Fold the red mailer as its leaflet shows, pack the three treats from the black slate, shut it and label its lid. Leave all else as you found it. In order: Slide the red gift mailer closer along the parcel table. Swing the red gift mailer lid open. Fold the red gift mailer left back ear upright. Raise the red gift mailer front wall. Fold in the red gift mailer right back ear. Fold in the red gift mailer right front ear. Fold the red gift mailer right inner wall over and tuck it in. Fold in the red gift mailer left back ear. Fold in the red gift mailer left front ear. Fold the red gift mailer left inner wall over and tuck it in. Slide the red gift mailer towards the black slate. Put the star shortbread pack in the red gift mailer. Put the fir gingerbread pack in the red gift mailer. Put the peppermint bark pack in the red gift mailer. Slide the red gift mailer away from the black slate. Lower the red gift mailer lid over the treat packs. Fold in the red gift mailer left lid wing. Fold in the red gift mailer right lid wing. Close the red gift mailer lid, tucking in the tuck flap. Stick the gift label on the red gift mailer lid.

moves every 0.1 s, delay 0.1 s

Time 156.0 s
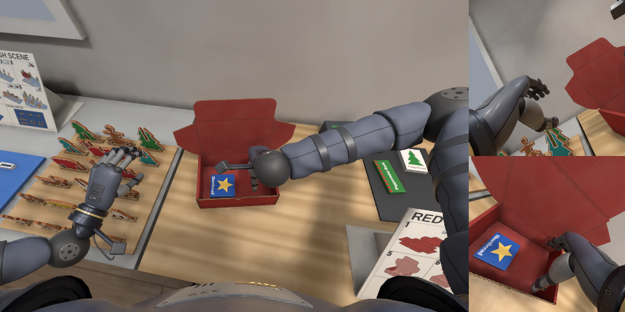C556 R520634326500600500501500600091t515493624i521597627m504601625r487602622l473599605e594561309 L439613319529550582484587453055t515488624i521418625m504418625r487418622l472416609e364564237 E500555

R550498501500503500500e544488471
R551498501500503499500
R551498500500504499500
R551498501500504500500
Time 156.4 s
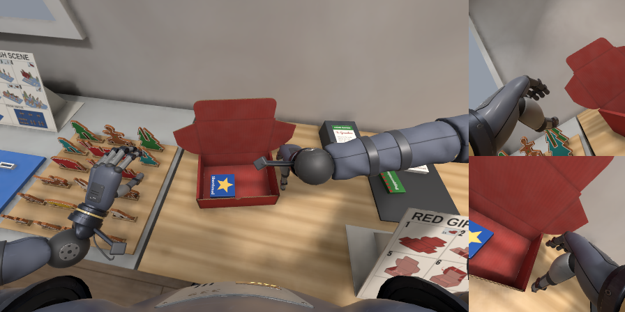C556 R542633326500600500506500600091t515493624i521597627m504601625r487602622l473599605e614556297 L439613319529550582484586453055t515488624i521418625m504418625r487418622l472416609e365564237 E500556

R548498504500507500500e532493462
R542498509500513501500e521494472
R538498513501517501500e515496479
R537499514501519501500e511498483
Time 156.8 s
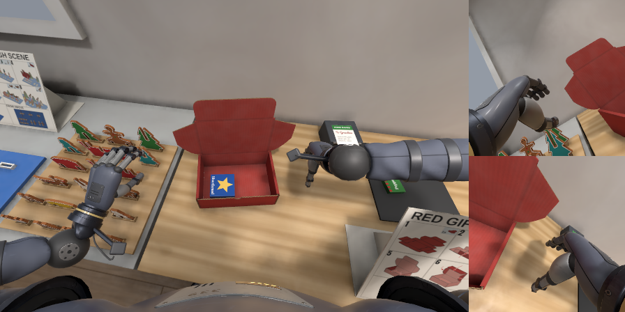C556 R561632329499600500520500598091t515493624i521597627m504601625r487602622l472599605e627553281 L439613319529550582484587453055t515488624i521418625m504418625r487418622l472416609e364564238 E500556

R537499514501520501500e509498486
R537498514501520502500
R537498514501519501500
R537498513501519501500
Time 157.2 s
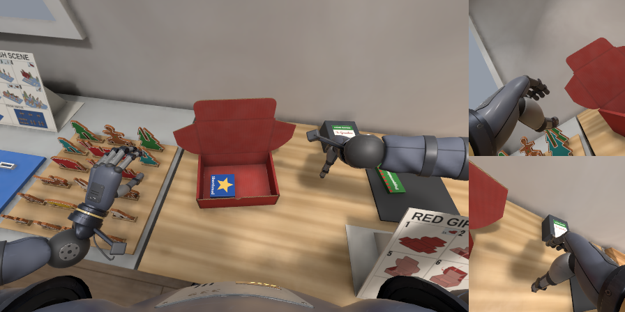C556 R577632335496600502547500588091t515493624i521597627m504601625r487602622l472600605e632553274 L439613319529550582484586452055t515488624i521418625m504418625r487418622l472416609e364564237 E500556

R537499513501519501500
R538499513501519501500
R541500512500519501500e504497493
R544502510500518501500e503497493
